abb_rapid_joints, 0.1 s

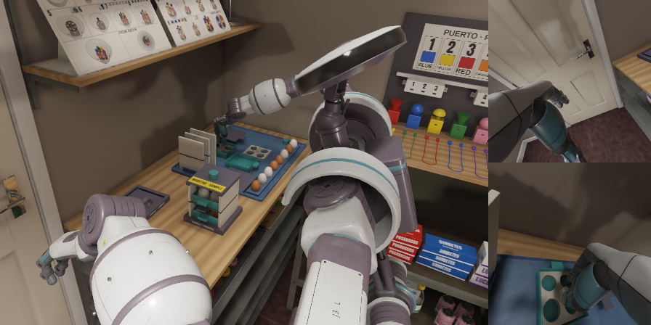R joints -43 100 39 89 50 -45 77, 664 -743 68, 1 -4 -100, 73 -69 3, 13, tips 21 34 153, 23 82 155, 9 54 91. L joints 83 94 -54 133 70 -65 45, 548 417 304, 1 0 -100, -100 -1 -1, 119, tips 22 14 152, 30 -130 154, 6 -130 154. Torso joints 473. Base. Camera 99 837 931, 23 -83 -51, -95 -29 5
T_ROB_R: MoveAbsJ [-43.1,100.1,39.0,89.4,50.3,-44.8,77.2], vmax, fine, tool0;
T_ROB_R: g_MoveTo 13.1;
T_ROB_R: Set_thumb [21.1,34.4,153.4];
T_ROB_R: Set_index [23.1,81.8,155.3];
T_ROB_R: Set_middle [8.7,54.0,91.1];
T_ROB_L: MoveAbsJ [83.5,94.4,-53.7,133.1,70.0,-64.7,45.1], vmax, fine, tool0;
T_ROB_L: g_MoveTo 119.0;
T_ROB_L: Set_thumb [21.5,13.6,151.9];
T_ROB_L: Set_index [29.9,-129.6,153.6];
T_ROB_L: Set_middle [5.8,-130.2,154.5];
Set_torso [472.8];
Set_base [0.0,0.0,0.0];

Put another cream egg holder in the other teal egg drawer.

T_ROB_R: MoveAbsJ [-38.5,94.3,39.4,92.6,51.0,-47.5,70.4], vmax, fine, tool0;
T_ROB_R: g_MoveTo 14.4;
T_ROB_R: Set_thumb [21.4,34.0,153.4];
T_ROB_R: Set_index [23.1,82.8,155.3];
T_ROB_R: Set_middle [8.7,54.0,92.5];
T_ROB_L: MoveAbsJ [83.5,94.4,-53.7,133.3,70.0,-64.8,45.3], vmax, fine, tool0;
Set_base [-0.1,0.2,0.0];
